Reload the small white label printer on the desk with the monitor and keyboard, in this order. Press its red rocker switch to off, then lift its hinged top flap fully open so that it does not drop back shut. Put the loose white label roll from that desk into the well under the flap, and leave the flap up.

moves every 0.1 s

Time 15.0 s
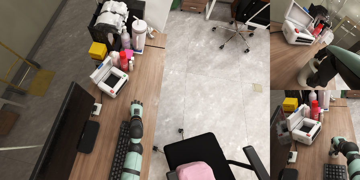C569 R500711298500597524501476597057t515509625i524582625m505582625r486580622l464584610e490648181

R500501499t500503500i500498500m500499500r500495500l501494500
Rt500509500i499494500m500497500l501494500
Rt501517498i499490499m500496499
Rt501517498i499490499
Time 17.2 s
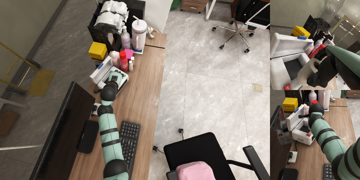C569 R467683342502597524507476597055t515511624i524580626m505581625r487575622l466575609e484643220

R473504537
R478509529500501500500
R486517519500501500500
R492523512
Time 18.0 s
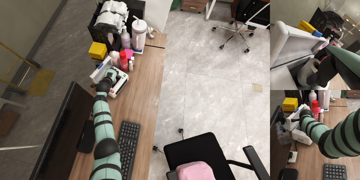C569 R458700354502597524509476597055t516511625i524580626m505581625r487575622l466575609e476632239

R500511501
R500507500
R500503500
hold
hold
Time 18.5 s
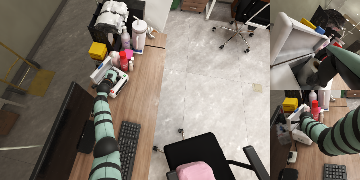C569 R458703354502597524509476597055t516510625i524581626m505581625r487575622l466575609e475631241

Rt500514499i499492499m500496499
Rt500505500i500497500m500498500
Rt500499500i500501500m500501500
Rr500501500l500501500
Rt500499500i500501500m500501500r500502500l500502500
R501499500t500499500m500501500
R501495500t500497500i500503500m500503500r500504500l499504500
R500489500t500494500i501507500m500506500r499508500l498507500
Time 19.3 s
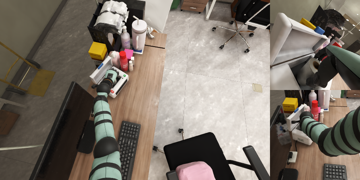C569 R458702354502597524509476597060t516508625i524583626m505584626r487577622l466578609e475632240

R500479499t500492500i501510500m500509500r499514500l498510500
R502471498i501509500m500508500r499515500l498510499
R509470494503499499500i500505500
R518475488505498499500t499499500l499504499
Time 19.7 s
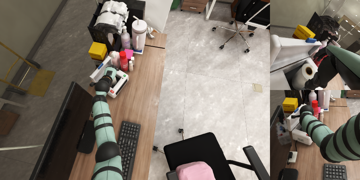C569 R460691353502596526509474596078t516500625i525594626m505593626r485593622l463589609e477635235

R530482480508497500500l499503499
R538485477511496500500l499503499
R540488474511495499500
R536490477510495499500
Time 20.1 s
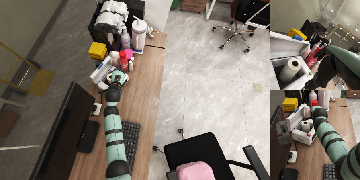C569 R475683344501592539503461592078t515500625i525594626m505593626r485594622l462592608e487644217

R526493483508497500500
R516495490505498500500
R507498496
hold
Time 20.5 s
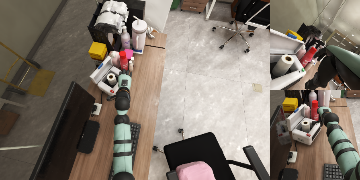C569 R483681339500588547499453588078t515500625i525594626m505593626r485594622l462593608e491646209

R500500500
hold
hold
hold
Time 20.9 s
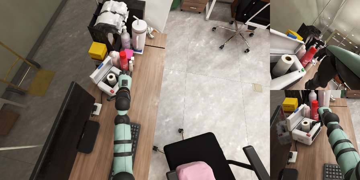C569 R483681339500588547499453588078t515500625i525594626m505593626r485594622l462593608e491646209

hold
hold
hold
hold
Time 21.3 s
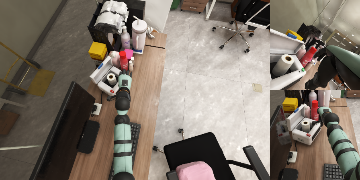C569 R483681339500589547499453589078t515500625i525594626m505593626r485594622l462593608e491646209

done
